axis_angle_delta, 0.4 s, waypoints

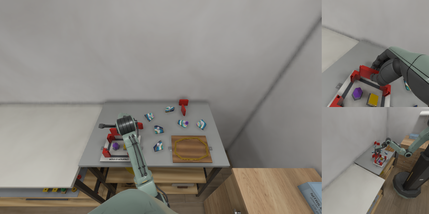R 142 592 122, -27 21 -94, 56 83 3, 9, tips 20 41 148, 31 69 150, 8 69 149, -14 51 67. Base. Head 56 45. Camera 75 67 778, 40 59 -71, 83 -56 0

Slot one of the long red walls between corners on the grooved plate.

position: 0.0 0.1 -0.5; gripper: 0.0; thumb: 0.2 1.5 -0.6; index: -0.2 -0.9 -0.3; middle: -0.1 -0.8 -0.4; ring: 0.0 0.0 0.0
